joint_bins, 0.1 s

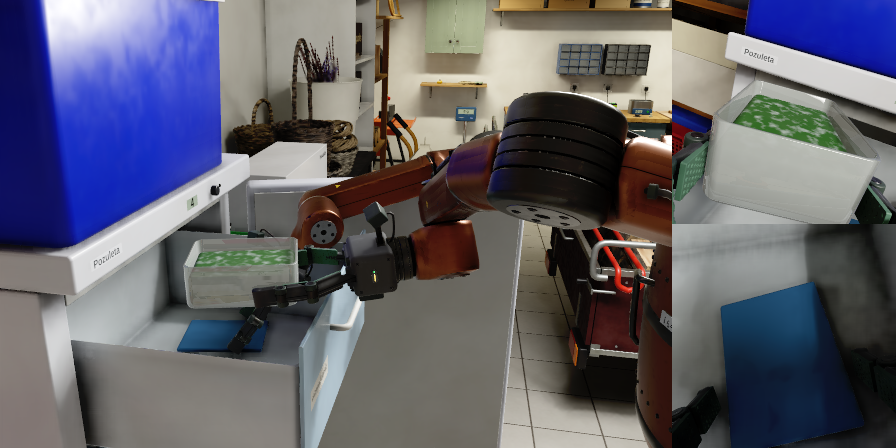R joints 86 28 -99 35 -76 40 13, 869 -112 16, 57 11 -81, 20 -98 0, 128. L joints 104 39 -100 101 -156 88 114, 737 112 228, 95 26 -14, 27 -96 0, 109. Torso joints 639. Camera 470 872 573, 20 -93 -31, -98 -21 0

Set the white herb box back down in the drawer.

128 128 128 128 128 128 128 236 128 128 128 128 128 128 128 176 128
